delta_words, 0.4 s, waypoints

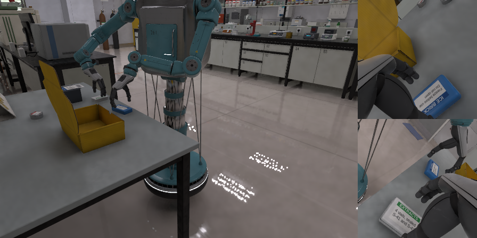R -458 399 1283, 0 100 0, 72 0 -69, 83, tips 15 -2 125, 21 96 126, 4 96 125. L -290 396 1105, 1 100 1, 62 -1 79, 83, tips 15 2 124, 21 -96 125, 4 -96 125. Base. Camera 1247, 0 41 91, 100 1 0

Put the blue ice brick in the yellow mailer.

R right 0 close 1t500500500i500500500m500500500 L left 1 down 2 away 1 ccw 1 close 1t500500500i500500500m500500500 B500500500
